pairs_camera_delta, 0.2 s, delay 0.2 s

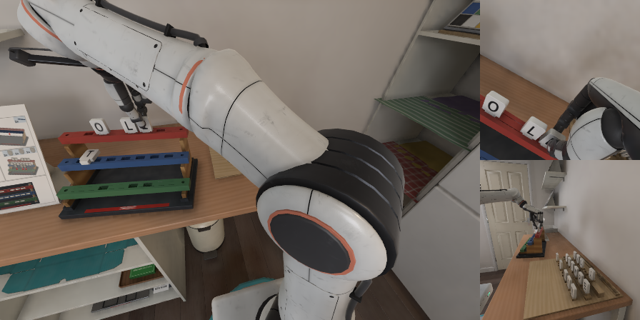R -284 -122 547, -2 68 73, -8 -73 68, 2, tips 21 50 177, 23 82 179, 9 64 91, -14 60 82, -31 58 74. Base. Camera 498, 0 -75 -66

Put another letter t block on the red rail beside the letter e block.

position x=+7 y=-21 z=-14 grip=+4 thumb thumb_x=+0 thumb_y=-3 thumb_z=+0 index index_x=-1 index_y=+4 index_z=+0 middle middle_x=+0 middle_y=-2 middle_z=+6 ring ring_x=+0 ring_y=-1 ring_z=+5 little little_x=+0 little_y=+0 little_z=+3
